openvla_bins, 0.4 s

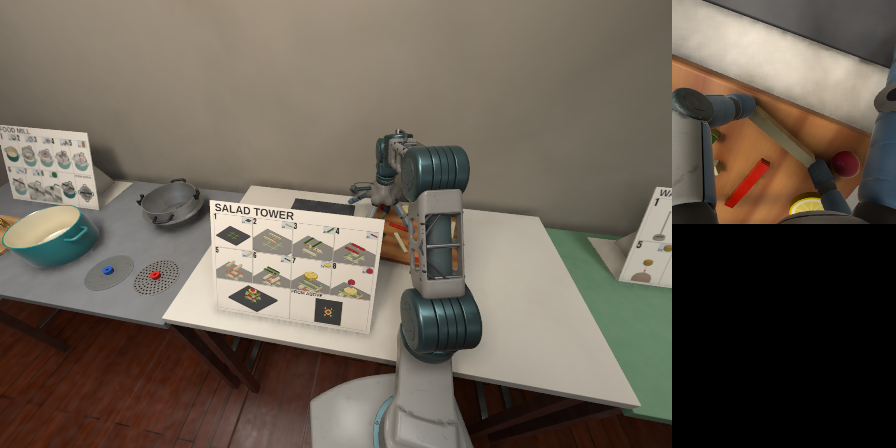R 152 -22 916, 0 71 71, 61 -56 56, 81, tips 0 -50 157, 121 0 141, 0 50 157, -121 0 141. Base. Camera 670, 0 -71 -71

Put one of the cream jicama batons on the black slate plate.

128 122 122 128 128 128 104 128 129 127 123 128 132 128 127 128 133 128 132 128 128 128
